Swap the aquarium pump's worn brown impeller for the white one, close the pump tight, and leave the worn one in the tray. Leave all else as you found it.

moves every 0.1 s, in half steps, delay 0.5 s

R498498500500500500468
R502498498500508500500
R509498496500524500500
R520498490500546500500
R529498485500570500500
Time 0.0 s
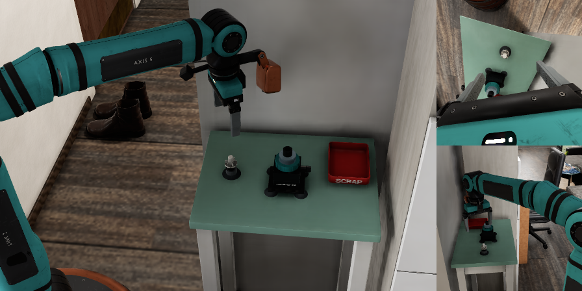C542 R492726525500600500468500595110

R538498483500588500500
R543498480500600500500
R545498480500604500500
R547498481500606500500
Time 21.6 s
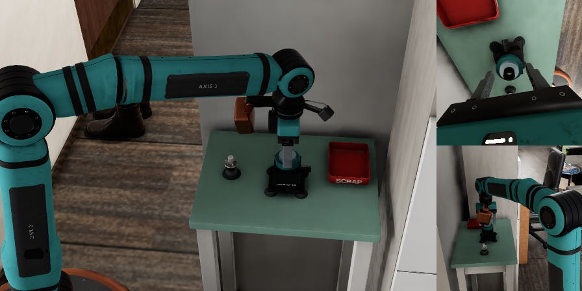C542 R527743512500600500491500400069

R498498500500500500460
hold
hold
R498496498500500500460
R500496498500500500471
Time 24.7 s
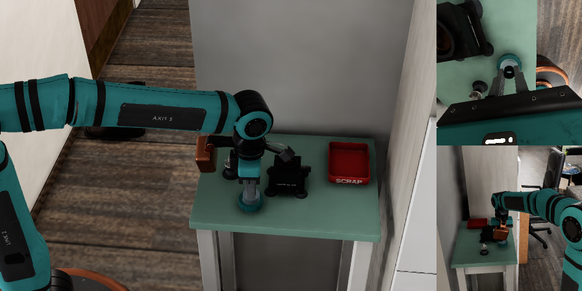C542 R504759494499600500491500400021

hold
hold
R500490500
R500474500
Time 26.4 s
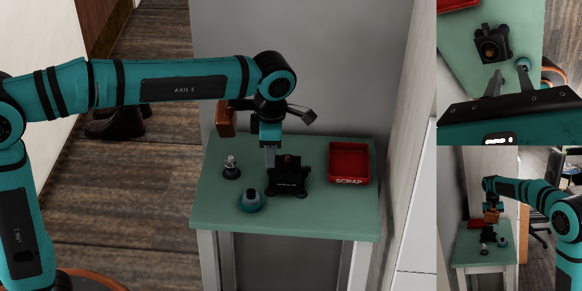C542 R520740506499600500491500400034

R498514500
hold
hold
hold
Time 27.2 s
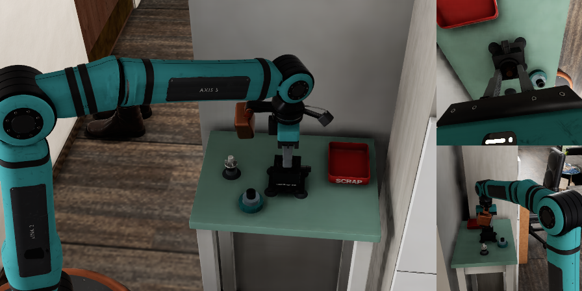C542 R527748512500600500491500400034

hold
hold
R498480500
R498460500
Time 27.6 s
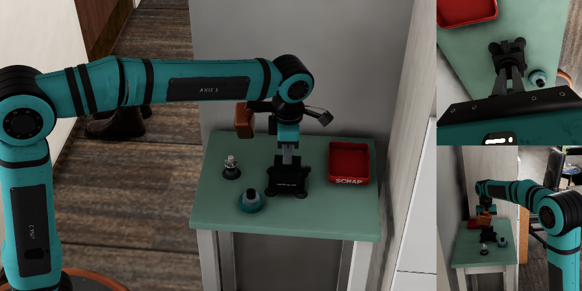C542 R527748512500600500491500400012

R500436500
R506428499500504500500
R528436502500520500500
R556454507500538500500
R589478512500560500500
R613496515500574500500
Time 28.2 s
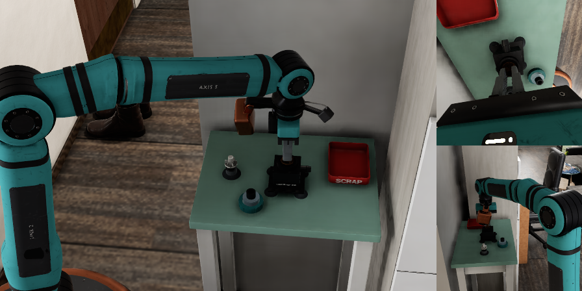C542 R527742512500600500491500400012

R624506515500582500500
R620516514500580498500
R594536511500564498500
R562558506500542498500
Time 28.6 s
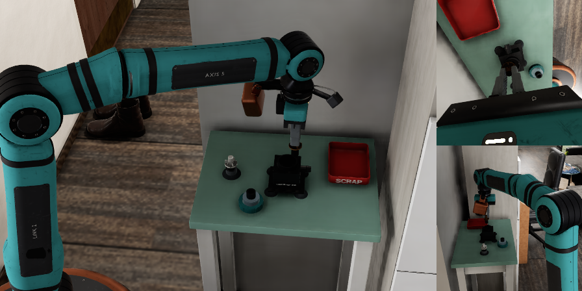C542 R536733513500600500471500404012

R530562504500522498500
R510552502
R500530500
hold
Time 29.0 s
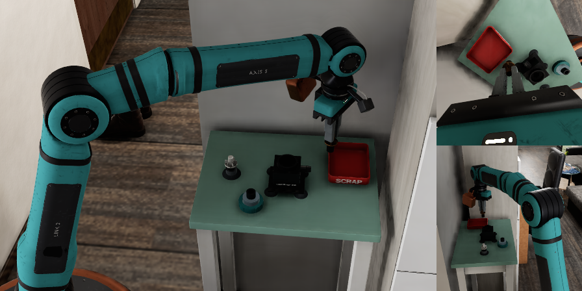C542 R557736515499600500429499429012

R498500500
hold
hold
R498510500
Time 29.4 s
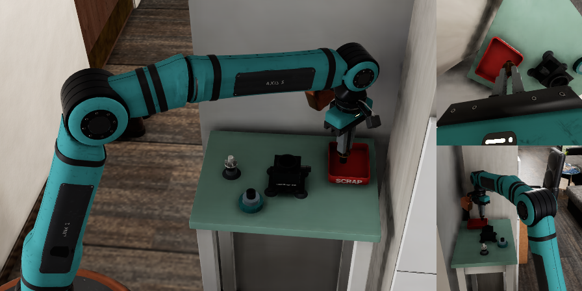C542 R561747516500600500423500436012

R498522500
R498534500
R498536500
R498532500
R498522500
R498512500
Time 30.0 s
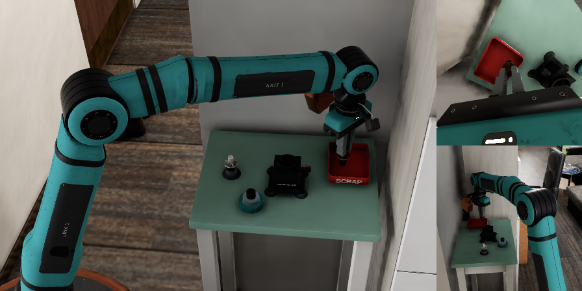C542 R561748516500600500423500436012

hold
hold
hold
R498498500500500500523
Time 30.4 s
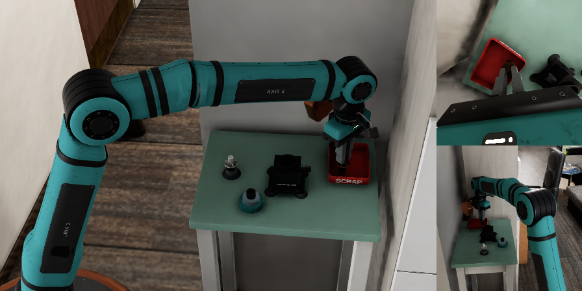C542 R561755516500600500423500436012

hold
hold
hold
R498488500
R498472500
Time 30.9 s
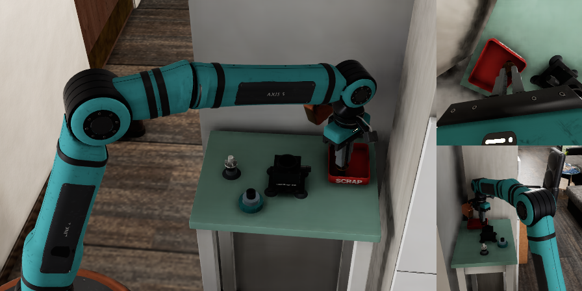C542 R561756516500600500423500436012

R494450501500498500504
R485428501500496500500
R463426503500488500500
R432440505500478500500
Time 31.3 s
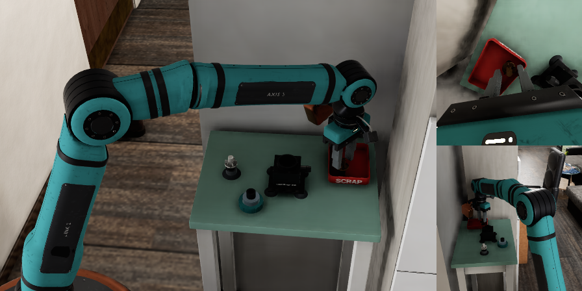C542 R561756516500600500423500436035

R403464507500468500500
R386482508500464500500
R380492509500462500500
R378496510500460500500
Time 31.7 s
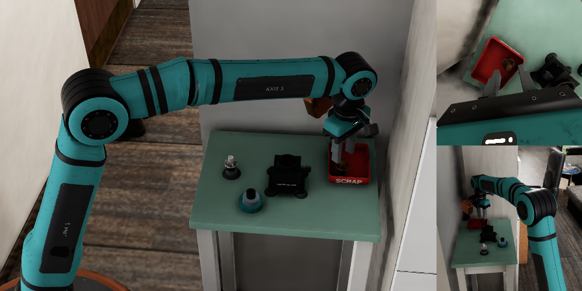C542 R560747516500600500424500435039

R376496510500460500500
R376494510500460500500
R376494510500460500500
R378496510500460502500
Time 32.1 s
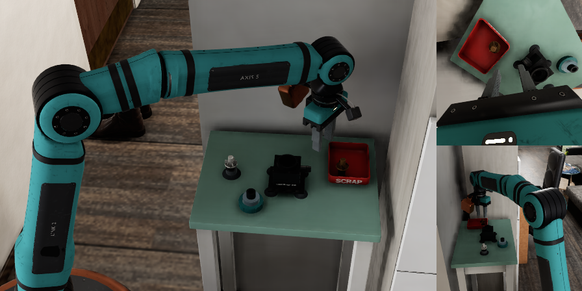C542 R543741517500600500438500421039

R380496509500460502500
R386496508500462502500
R405506505500470502500
R432526505500480502500
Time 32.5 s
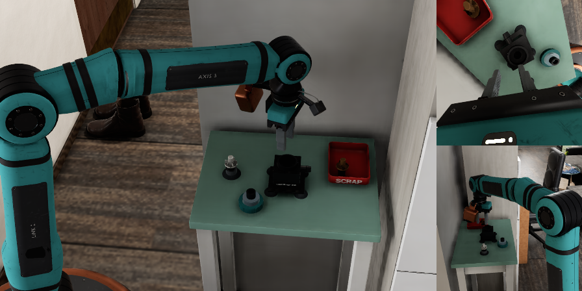C542 R521741519501600500460500408039

R461542502502488502500
R484546501
R494534499
R498518500500500500500
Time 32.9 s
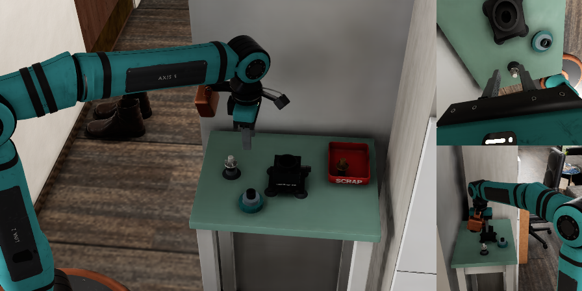C542 R500740521501600500484500401039

hold
hold
hold
R498510498
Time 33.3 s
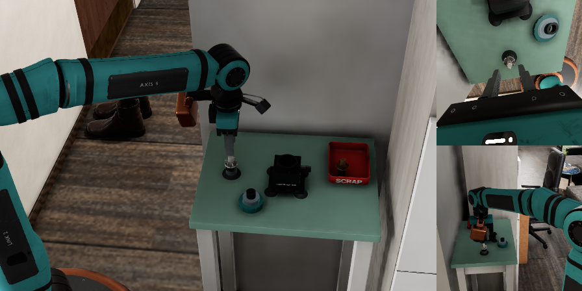C542 R493748522500600500491500400039

R498524498
R498532498
R498530500
R500518500
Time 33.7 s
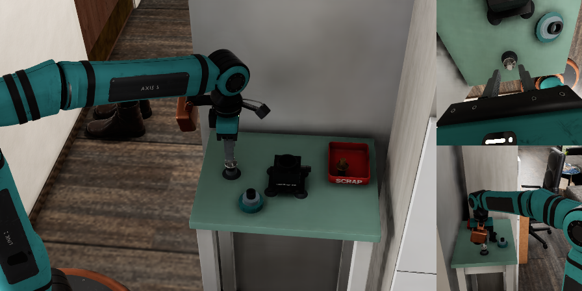C542 R493749522500600500491500400039

R500508500
hold
R498500500500500500462
hold
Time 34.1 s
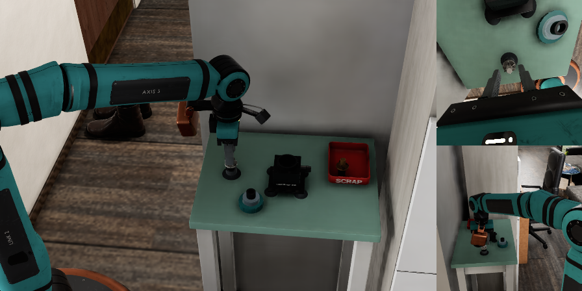C542 R493754522500600500491500400039

hold
R498498498
hold
hold
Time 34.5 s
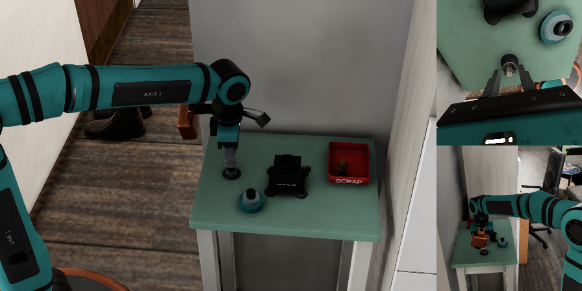C542 R493755522500600500491500400032

hold
R498482500
R498462500
R498434500
R505416497
R522406492
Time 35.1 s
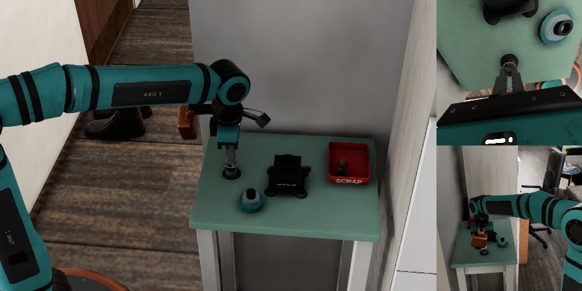C542 R493756522500600500491500400012

R548408485
R580432475
R602460467
R617486464
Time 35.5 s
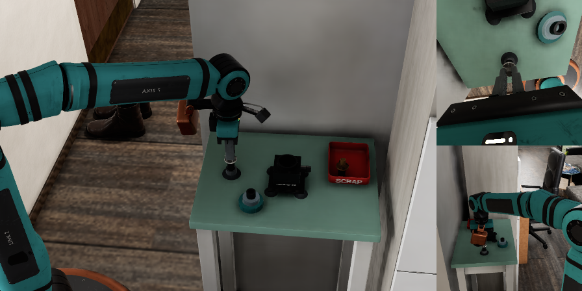C542 R493748522500600500491500400012

R615498464
R600506469
R576514475
R546526485
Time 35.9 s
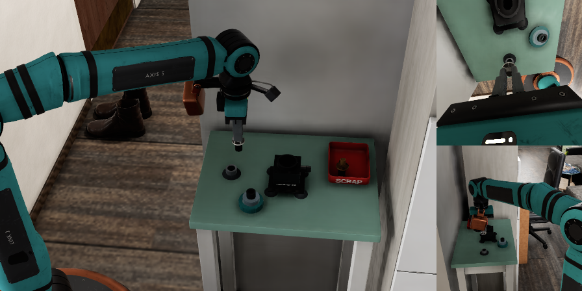C542 R503734519500600500491500400012

R520536492
R504534499
R498526500
R498520500
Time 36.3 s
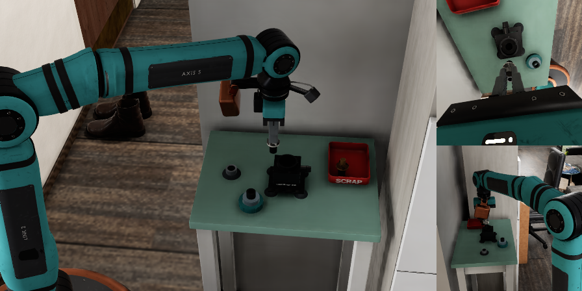C542 R523734513499600500491500400012

R498516500
R498510500
R498504500
hold
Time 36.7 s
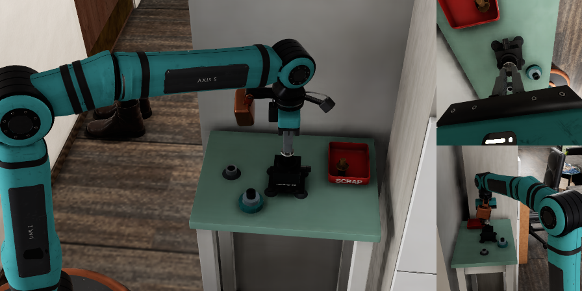C542 R527740512500600500491500400012

hold
R498512500
R498524500
R498530500
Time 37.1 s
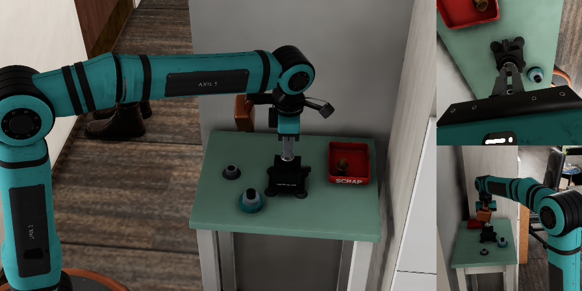C542 R527743512500600500491500400012

R498522500
R498512500
hold
hold
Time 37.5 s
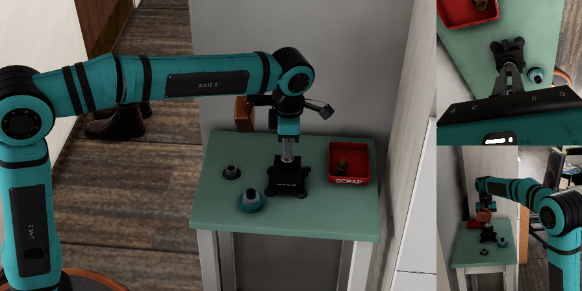C542 R527745512500600500491500400012

R498500500500500500522
hold
hold
hold
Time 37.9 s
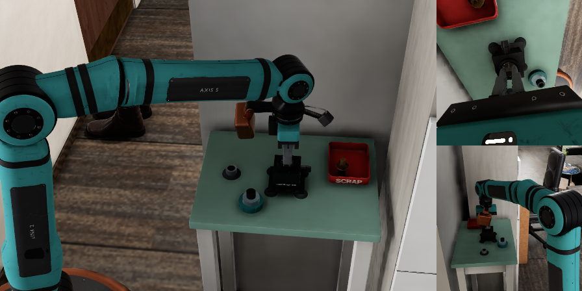C542 R527748512500600500491500400012

R498494498
R498478498
R496462497
R484454489
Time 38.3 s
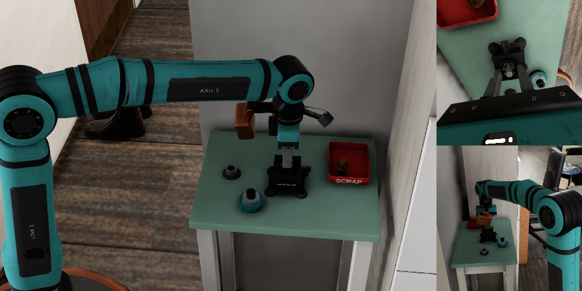C542 R527748512500600500491500400034

R468460477
R442474456
R420488441
R408500431
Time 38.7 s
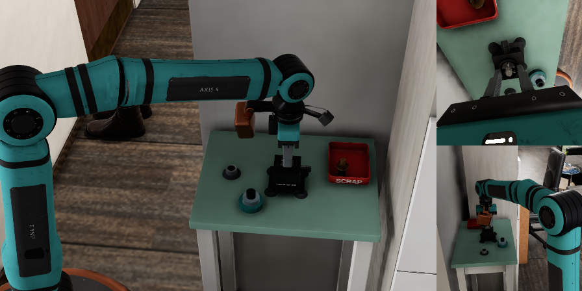C542 R527745511500600500491500400034

R409510433
R431530447
R456550467
R481556484
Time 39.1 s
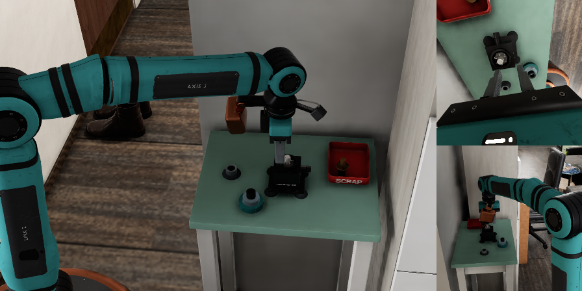C542 R518741505500600500491500400034

R491548494
R496528499
hold
hold
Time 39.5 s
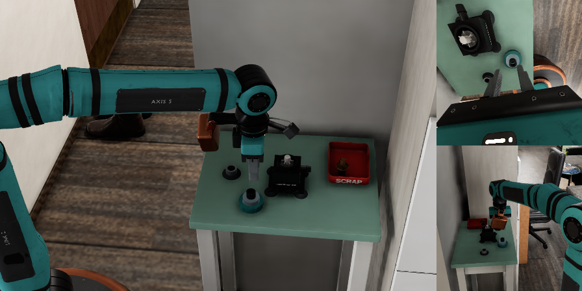C542 R505745495500600500491500400034

R498498500
hold
R498500500
R498510500
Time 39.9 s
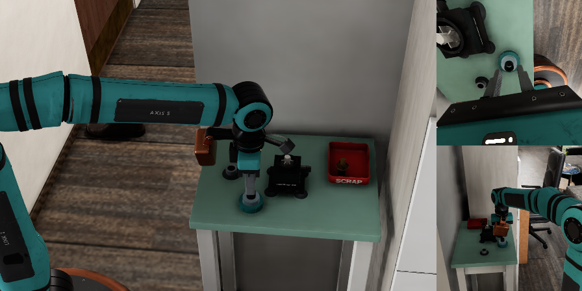C542 R504752494500600500491500400034

R498522500
R500530500
R500532500
R498526500
R498520500
hold
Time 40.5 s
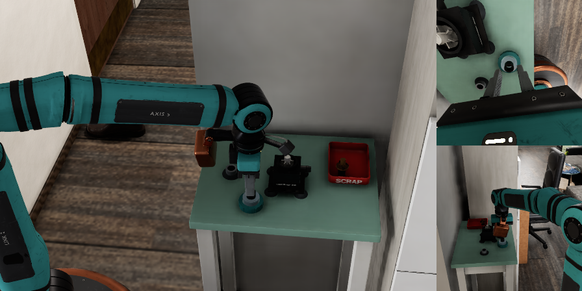C542 R504754494500600500491500400034

R498504500
hold
R498500500500500500467
hold
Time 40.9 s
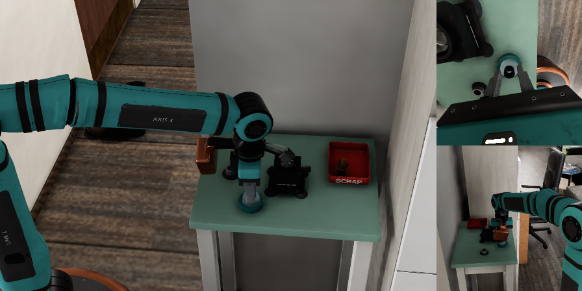C542 R504759494500600500491500400034

hold
hold
hold
hold
R498486500
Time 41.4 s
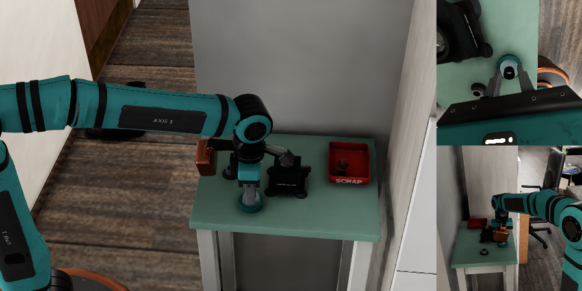C542 R504760494500600500491500400022

R498466500
R498436500
R498412500
R504394503
R512388511
R533404527
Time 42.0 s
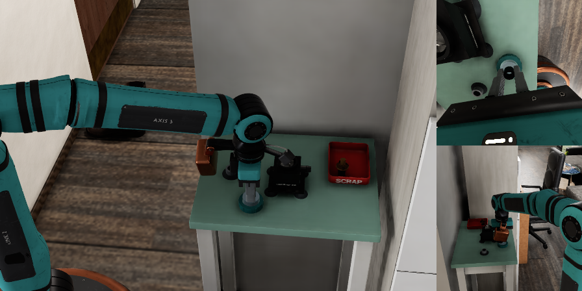C542 R505758494500600500491500400021

R556432544
R580464561
R589486567
R581502563
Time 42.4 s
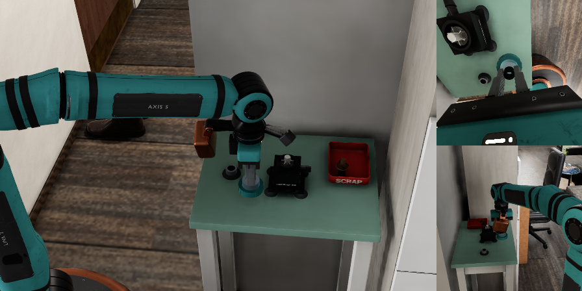C542 R505741495500600500491500400021

R564512549
R539524530
R519536516
R505536505
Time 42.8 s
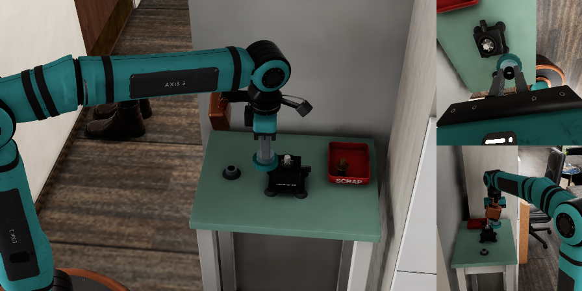C542 R518732504499600499491499400021

R500530502
R498522500
R498518500
R498518500
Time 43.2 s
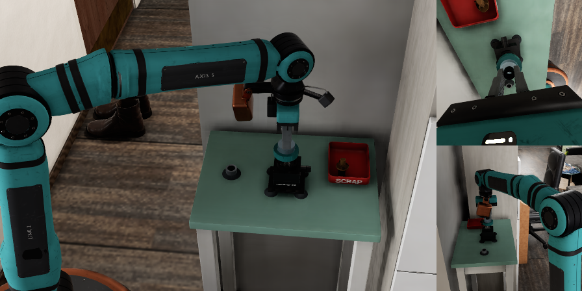C542 R527736511500600500491500400021

R498516500
R498510500
hold
hold
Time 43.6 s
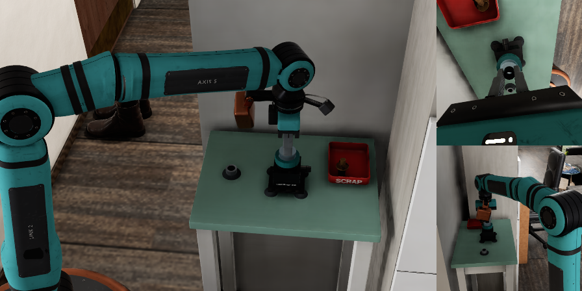C542 R527741512500600500491500400021

R498500500500500500540
R498500500500500500540
R498500500500500500540
R498500498500500500522
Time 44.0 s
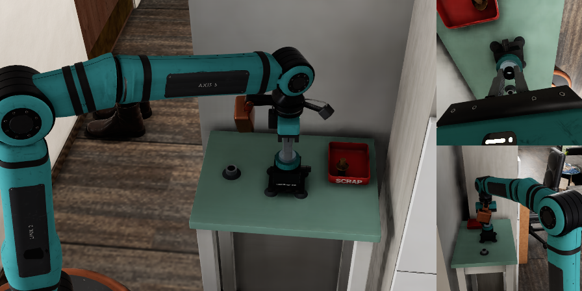C542 R527743512500600500491500400021

hold
hold
R498502500
R498514500
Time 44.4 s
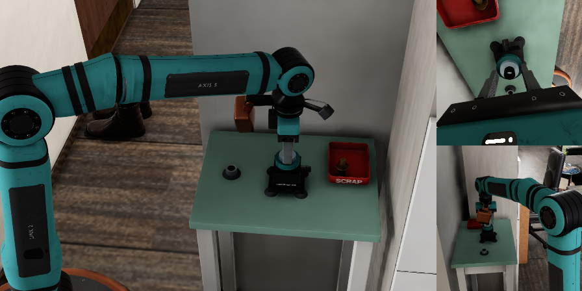C542 R527744512500600500491500400065

R498522500
R500526500
R500520500
R498512500
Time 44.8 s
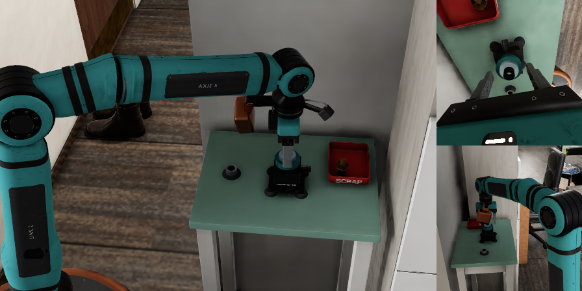C542 R527744511500600500491500400071

hold
hold
hold
R498498500500500500460
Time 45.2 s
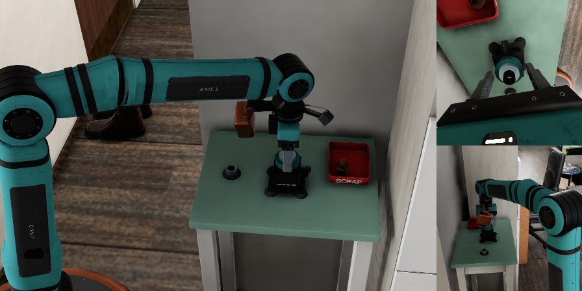C542 R527748511500600500491500400071

R498498500500500500460
R498498500500500500460
R498498500500500500490
R498498500500500500490
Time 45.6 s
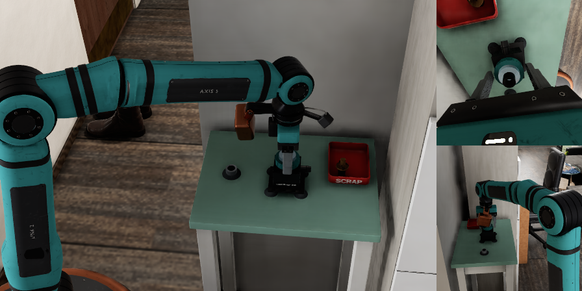C542 R527749511500600500491500400071

R498498500500500500490
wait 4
R498498500500522500500
R498498500500548500500
R498498500500582500500
R498498500500606500500
R498498500500622500500
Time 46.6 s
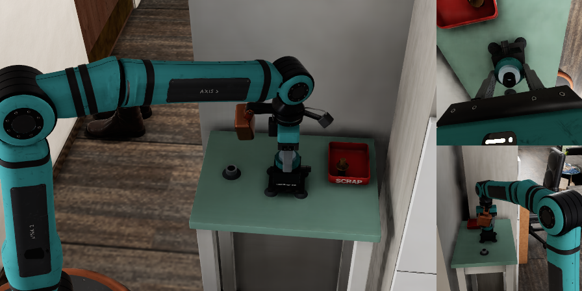C542 R527749512500600500491500400057

R498498500500626500500
R498498500500626500500
R498498500500626500500
R498498500500626500500
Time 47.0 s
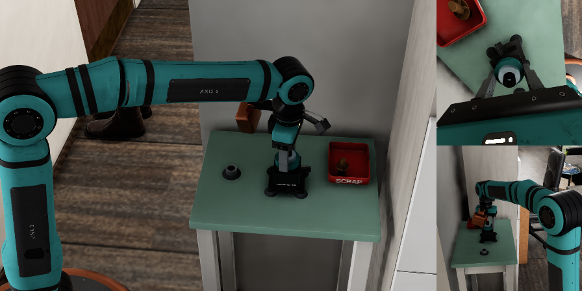C542 R527749512500600500450500413057

R498498500500626500500
R498498500500626500500
R498498500500628500500
R498498500500628500500
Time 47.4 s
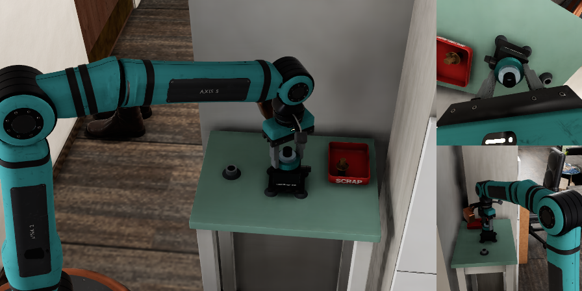C542 R527749512500600500403500475057

R498498500500626500500
R498498500500626500500
R498498500500626500500
R498498500500626500500
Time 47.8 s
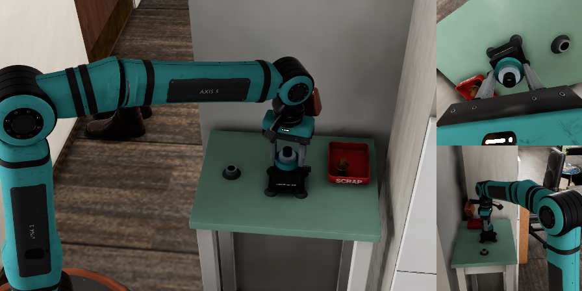C542 R527749512500600500415500552057

R498498500500626500500
R498498500500626500500
R498498500500626500500
R498498500500626500500
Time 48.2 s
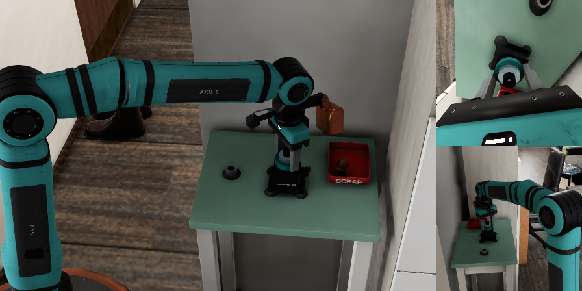C542 R527749512500600500478500597057

R498498500500624500500
R498498500500606500500
R498498500500580500500
R498498500500546500500
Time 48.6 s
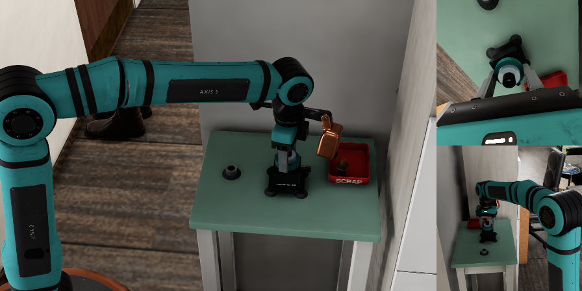C542 R527749511500600500554500584057

hold
hold
hold
R498498500500500500512
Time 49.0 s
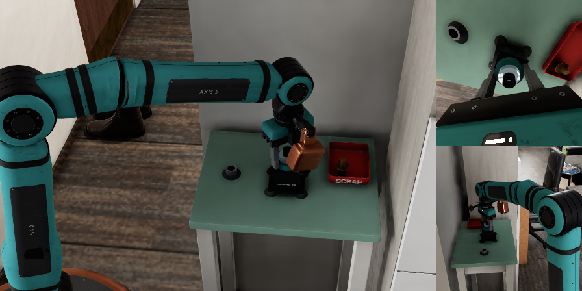C542 R527749511500600500595500532057

hold
hold
hold
R498498500500494500500
